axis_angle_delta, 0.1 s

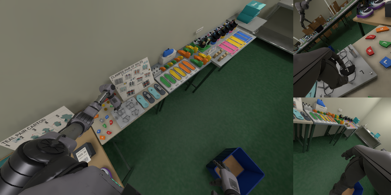R 296 -373 259, 0 0 -100, 100 0 0, 96, tips 15 -12 123, 26 105 124, 5 106 125, -16 106 122, -40 102 103. L 339 441 79, 0 0 -100, 30 95 0, 11, tips 15 -28 123, 22 -64 124, 5 -44 68, -11 -41 60, -27 -38 55. Base. Head 32 64. Camera 213 33 957, 37 23 -90, 53 -85 0

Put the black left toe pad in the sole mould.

right position: 0.0 0.0 0.0; rotation: 0.76 0.48 0.44 0.1
left position: 1.7 -0.7 -0.5; rotation: 0.00 0.00 1.00 2.5; gripper: 1.0; thumb: 0.0 -0.1 0.0; index: 0.0 0.2 0.0; middle: 0.0 0.0 0.0; ring: 0.0 0.0 0.1; little: 0.0 0.0 0.0
base: 0.0 0.0 0.0
